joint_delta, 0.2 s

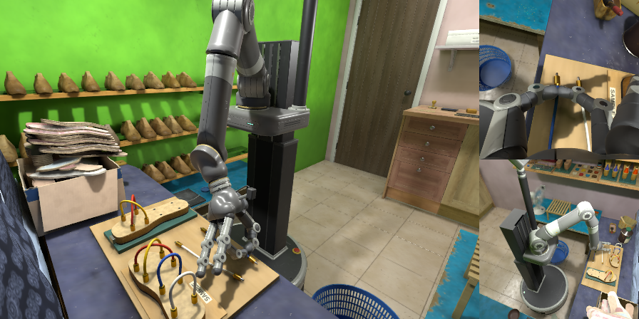R joints -32 53 -5 114 99 43 -94, 484 388 43, 7 63 -77, 99 7 15, 0, tips 0 -14 159, 30 125 157, 0 6 162, -30 125 156. Torso joints 797. Base. Camera 861 732 498, -66 -66 -36, -71 70 3

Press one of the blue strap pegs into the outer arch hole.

R502466499517475495528501t500511493i500494505m500482488r500493506 B500500500
